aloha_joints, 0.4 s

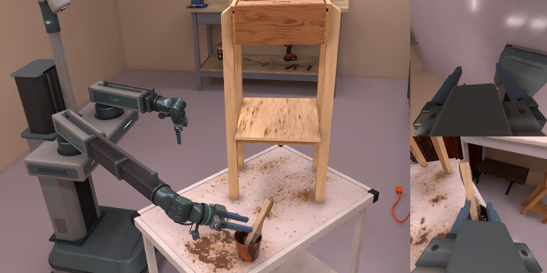R joints 34 197 198 58 -67 -72, 889 -516 143, 76 43 -49, 46 -89 -7, 36. L joints -14 11 11 -26 -108 22, 415 180 55, -20 47 -86, 16 -85 -50, 80. Torso joints 515. Camera 1124 -1603 1096, -27 83 -49, 96 27 -7
[-0.243, 0.011, 0.011, -0.447, -1.878, 0.384, 1.00, 0.599, 0.197, 0.198, 1.018, -1.175, -1.258, 0.45, 0.515]

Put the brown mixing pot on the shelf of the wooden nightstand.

[-0.243, 0.011, 0.011, -0.448, -1.879, 0.384, 1.00, 0.568, 0.181, 0.181, 0.850, -0.968, -0.982, 0.25, 0.515]
